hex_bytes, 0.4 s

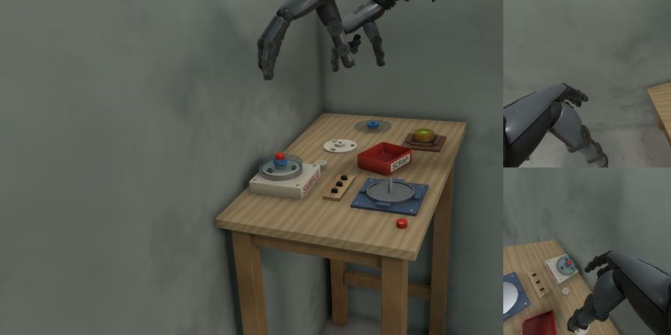R 208 343 1314, 0 100 0, -100 0 2, 61, tips 17 -8 123, 28 95 125, 6 43 75, -13 40 67. L 64 217 853, 0 100 0, 100 0 0, 96, tips 17 13 122, 29 -106 123, 6 -107 125, -18 -107 121. Base. Camera 612, -4 41 91, 100 9 0

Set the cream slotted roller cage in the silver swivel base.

50A89DB6B80C802A64ABD8038C87547E973673C800800800800800800800800800800800800000800800800800800800800800800800800800800800800
